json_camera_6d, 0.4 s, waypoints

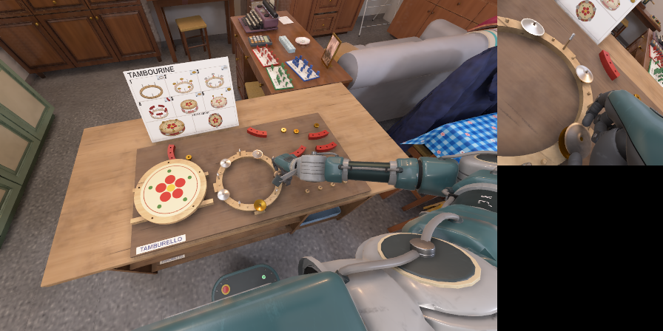R 123 39 727, 1 54 84, -43 -76 49, 23, tips 16 20 107, 17 72 108, 7 44 67, -10 41 59, -21 40 53. Base. Camera 680, 0 -54 -84
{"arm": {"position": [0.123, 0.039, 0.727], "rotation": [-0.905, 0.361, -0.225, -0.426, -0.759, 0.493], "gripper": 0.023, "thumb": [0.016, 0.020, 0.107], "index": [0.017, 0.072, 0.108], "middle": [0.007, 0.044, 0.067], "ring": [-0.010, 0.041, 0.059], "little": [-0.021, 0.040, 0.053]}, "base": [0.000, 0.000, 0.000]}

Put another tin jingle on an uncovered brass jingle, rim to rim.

{"arm": {"position": [0.123, 0.042, 0.732], "rotation": [-0.905, 0.361, -0.226, -0.426, -0.759, 0.493], "gripper": 0.008, "thumb": [0.016, 0.024, 0.106], "index": [0.018, 0.067, 0.106], "middle": [0.007, 0.044, 0.067], "ring": [-0.010, 0.041, 0.059], "little": [-0.021, 0.040, 0.054]}, "base": [0.000, 0.000, 0.000]}
